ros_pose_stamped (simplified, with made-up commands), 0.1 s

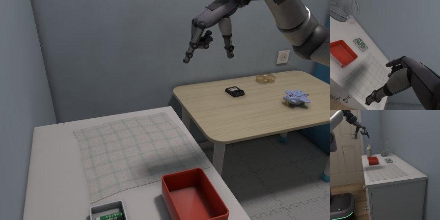R 393 -384 1040, 0 0 -100, 100 0 0, 61, tips 13 -11 103, 13 89 104, 5 37 67, -9 34 58. Camera 655 128 1240, -27 -82 -50, -95 31 0
pose: {position: {x: 0.3929, y: -0.3840, z: 1.0403}, orientation: {x: -0.707, y: -0.707, z: -0.001, w: 0.001}}
gripper: {position: 0.0608}
thumb: {thumb_x: 0.0127, thumb_y: -0.0105, thumb_z: 0.1032}
index: {index_x: 0.0131, index_y: 0.0887, index_z: 0.1040}
middle: {middle_x: 0.0048, middle_y: 0.0371, middle_z: 0.0668}
ring: {ring_x: -0.0086, ring_y: 0.0338, ring_z: 0.0581}

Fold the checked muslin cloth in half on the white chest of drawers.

pose: {position: {x: 0.3930, y: -0.3841, z: 1.0396}, orientation: {x: -0.707, y: -0.707, z: 0.000, w: 0.001}}
gripper: {position: 0.0597}
thumb: {thumb_x: 0.0125, thumb_y: -0.0103, thumb_z: 0.1033}
index: {index_x: 0.0138, index_y: 0.0890, index_z: 0.1043}
middle: {middle_x: 0.0047, middle_y: 0.0355, middle_z: 0.0633}
ring: {ring_x: -0.0086, ring_y: 0.0338, ring_z: 0.0551}
